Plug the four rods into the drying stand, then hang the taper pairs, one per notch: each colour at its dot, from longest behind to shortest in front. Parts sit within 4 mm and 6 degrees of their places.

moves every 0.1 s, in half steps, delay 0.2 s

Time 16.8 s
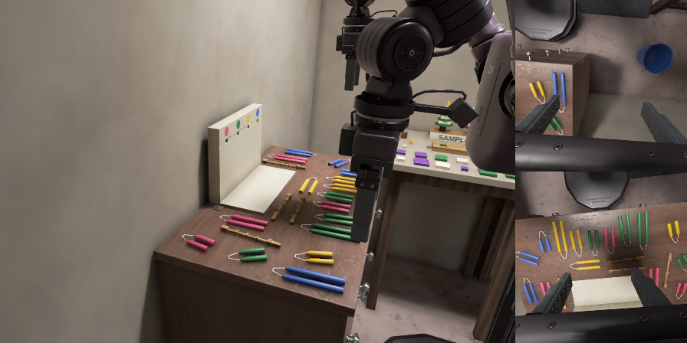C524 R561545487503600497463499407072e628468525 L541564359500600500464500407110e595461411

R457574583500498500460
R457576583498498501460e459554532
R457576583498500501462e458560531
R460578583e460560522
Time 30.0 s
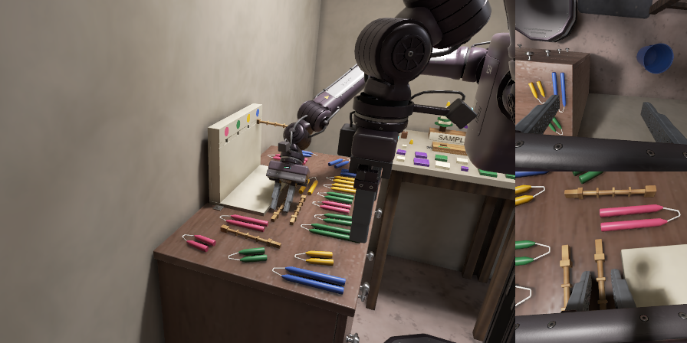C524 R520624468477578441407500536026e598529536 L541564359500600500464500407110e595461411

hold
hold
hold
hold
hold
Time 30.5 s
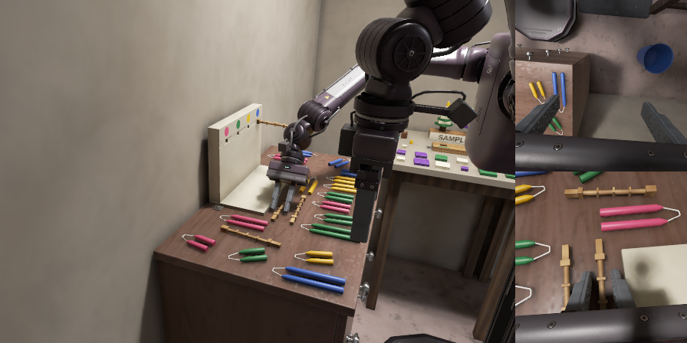C524 R520624468477578441407500536024e598529536 L541564359500600500464500407110e595461411

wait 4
R503496501
hold
hold
hold
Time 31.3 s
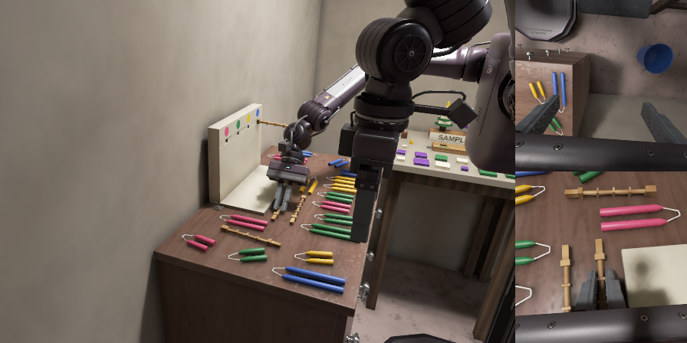C524 R520624468477578441407500536011e598529536 L541564359500600500464500407110e595461411

R501472502501506497500
R499446505504516495500
R487428522508540490500
R478420537512564485500
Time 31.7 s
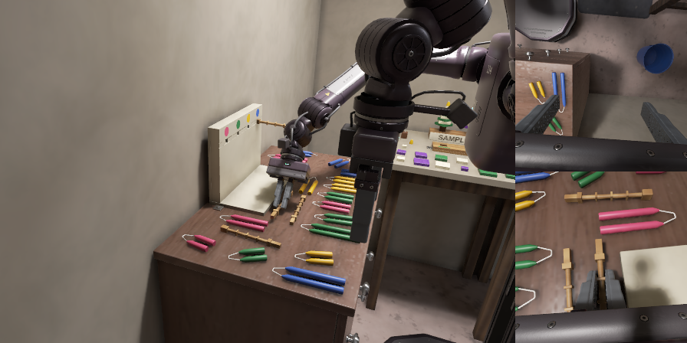C524 R520620468476578442408501539011e598528536 L541564359500600500464500407110e595461411

R472416550513578487500
R472420554511584491500e506446491
R473422559510588496500
R474424561508590502500
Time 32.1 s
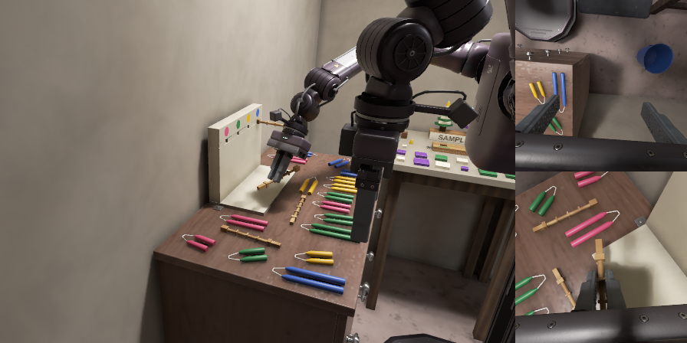C524 R514603477460585465438503578011e601516539 L542564359500600500464500407110e595461411

R477428559506590510500
R480434555505588516500
R483450545503576520500
R485466533502558518500
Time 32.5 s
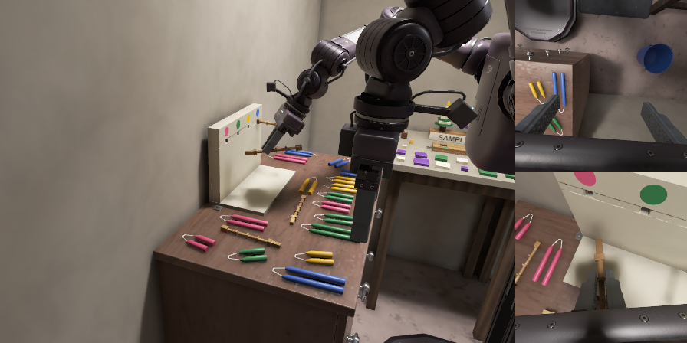C524 R508587489445584501500499600011e601507536 L541564359500600500464500407110e595461411

R493482519500534512500
R501494506500512504500
R504500502
hold
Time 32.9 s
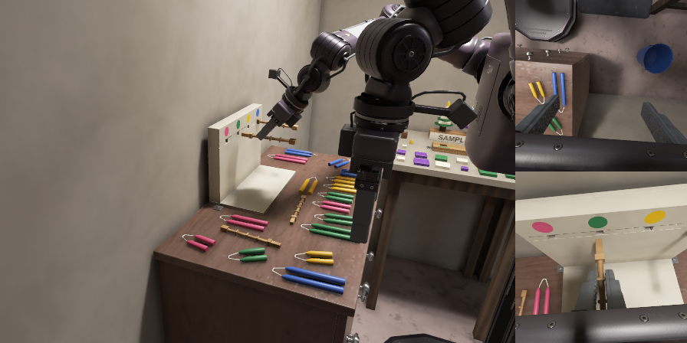C524 R505581495441578523536500593011e599506529 L541564359500600500464500407110e595461411

hold
hold
hold
R504500500
hold
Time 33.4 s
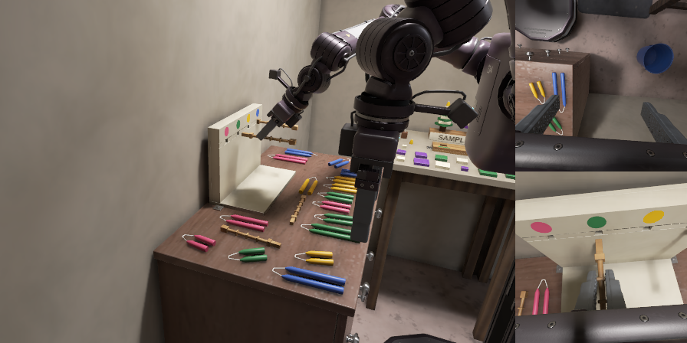C524 R506581495441578523536500593011e598506528 L541564359500600500464500407110e595461411

hold
hold
R493496507
R483494510
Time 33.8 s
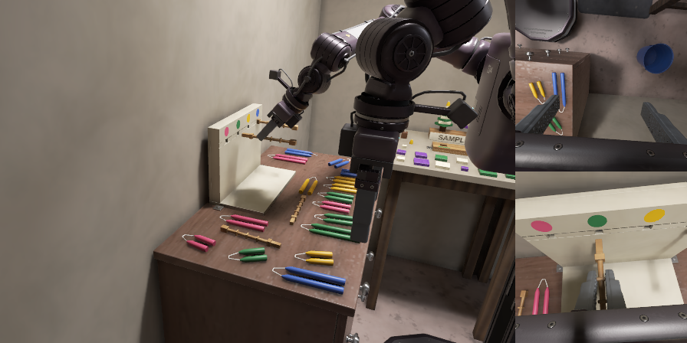C524 R506581495441578523536500593011e598506528 L541564359500600500464500407110e595461411

R483496510
R485498509
R480498510
R478498511
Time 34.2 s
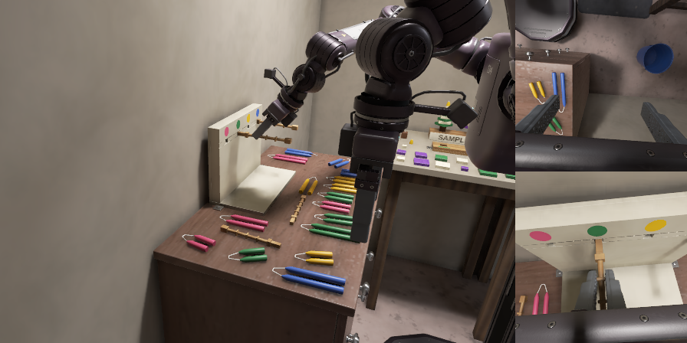C524 R502581497441578523536500593011e598507527 L541564359500600500464500407110e595461411

R482498509
R488498507
R496498505
hold
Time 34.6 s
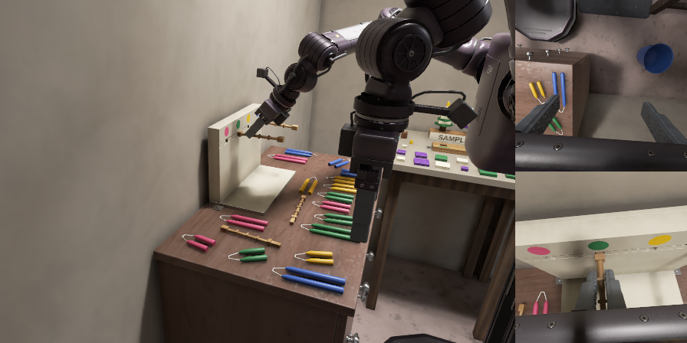C524 R497581498441578523536500593011e597508525 L541564359500600500464500407110e595461411

R499498503
hold
R499498503500500500515
hold
hold
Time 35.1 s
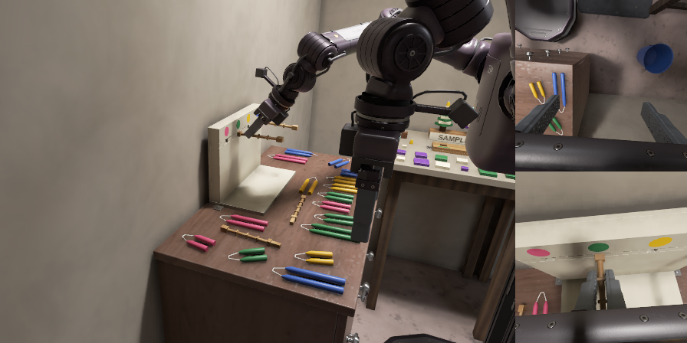C524 R497581499442578523536500593011e596508525 L542564359500600500464500407110e595461411

R499498503499500503500
hold
hold
R509492499
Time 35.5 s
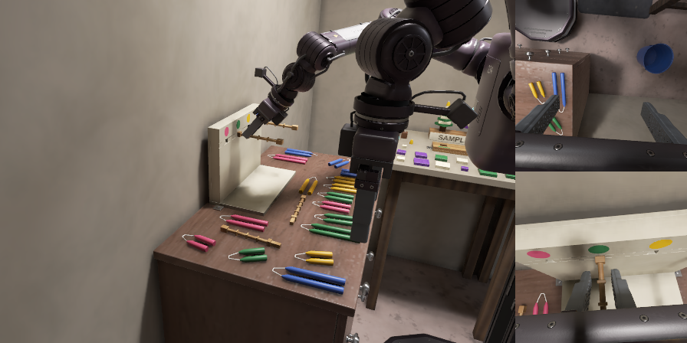C524 R496581499441578522536500593026e596508525 L541564359500600500464500407110e595461411

R526470493e507478500
R543452483502496499500
R558456457507470493500
R565476434513444487500
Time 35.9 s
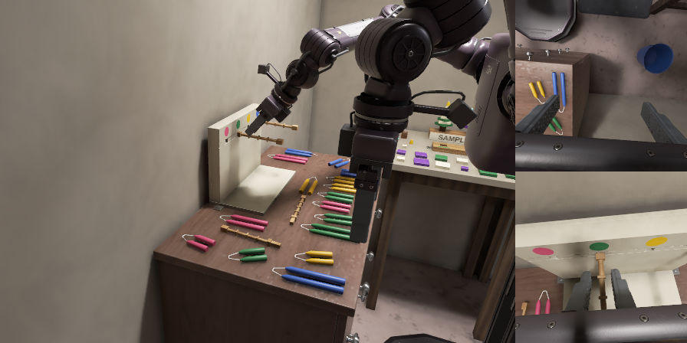C524 R500577497441578522535500594026e597506526 L541564359500600500464500407110e595462411

R565506423515430486500
R562532417512424485500
R558552422509420485500
R555562429506418487500e502518522
